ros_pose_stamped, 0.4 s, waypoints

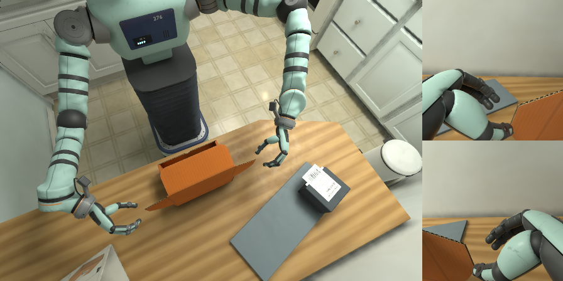R 677 -235 1031, 4 83 -56, 100 -5 0, 32, tips 12 17 105, 17 61 105, 4 61 105. L 663 184 1029, 10 -82 -56, -99 -12 0, 32, tips 13 -17 105, 18 -62 105, 3 -61 105. Base. Camera 792 -49 1662, -36 15 -92, 38 93 0
right_pose: {position: {x: 0.6767, y: -0.2354, z: 1.0307}, orientation: {x: -0.639, y: -0.609, z: -0.342, w: 0.323}}
right_gripper: {position: 0.0316}
right_thumb: {thumb_x: 0.0124, thumb_y: 0.0172, thumb_z: 0.1046}
right_index: {index_x: 0.0174, index_y: 0.0615, index_z: 0.1055}
right_middle: {middle_x: 0.0037, middle_y: 0.0613, middle_z: 0.1054}
left_pose: {position: {x: 0.6635, y: 0.1842, z: 1.0294}, orientation: {x: 0.660, y: -0.587, z: 0.351, w: 0.311}}
left_gripper: {position: 0.0320}
left_thumb: {thumb_x: 0.0125, thumb_y: -0.0169, thumb_z: 0.1046}
left_index: {index_x: 0.0179, index_y: -0.0616, index_z: 0.1052}
left_middle: {middle_x: 0.0032, middle_y: -0.0613, middle_z: 0.1050}
base: {forward: 0.0000, left: 0.0000, turn_left: 0.000}

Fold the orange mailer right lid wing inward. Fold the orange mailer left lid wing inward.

right_pose: {position: {x: 0.6759, y: -0.2002, z: 1.0303}, orientation: {x: -0.639, y: -0.609, z: -0.342, w: 0.323}}
right_gripper: {position: 0.0136}
right_thumb: {thumb_x: 0.0125, thumb_y: 0.0261, thumb_z: 0.1046}
right_index: {index_x: 0.0174, index_y: 0.0507, index_z: 0.1055}
right_middle: {middle_x: 0.0037, middle_y: 0.0523, middle_z: 0.1054}
left_pose: {position: {x: 0.6628, y: 0.1507, z: 1.0290}, orientation: {x: 0.666, y: -0.581, z: 0.351, w: 0.310}}
left_gripper: {position: 0.0148}
left_thumb: {thumb_x: 0.0126, thumb_y: -0.0259, thumb_z: 0.1046}
left_index: {index_x: 0.0179, index_y: -0.0526, index_z: 0.1053}
left_middle: {middle_x: 0.0032, middle_y: -0.0524, middle_z: 0.1051}
